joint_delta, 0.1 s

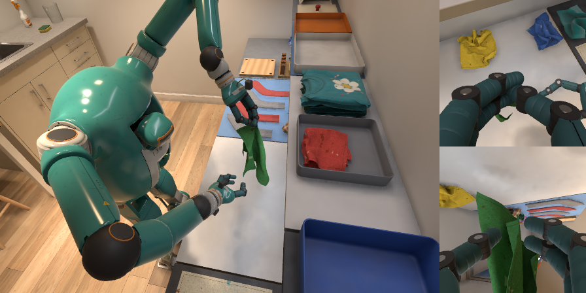R joints 88 61 -114 117 -61 -14 50, 422 -38 147, 33 80 -50, -93 37 0, 24, tips 0 -21 145, 12 20 146, -12 20 146. L joints 139 58 -118 126 -104 41 -10, 460 52 358, 56 -26 -78, -42 -91 0, 0, tips 0 0 143, 12 3 145, -12 -2 146. Torso joints 485. Base. Camera 526 -557 877, -20 67 -71, 97 22 -7

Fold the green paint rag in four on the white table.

R504493496498508495496501t500500500i500500500m500500500 L500500500500500500499500t500477485i500519488m500522488 B500500500
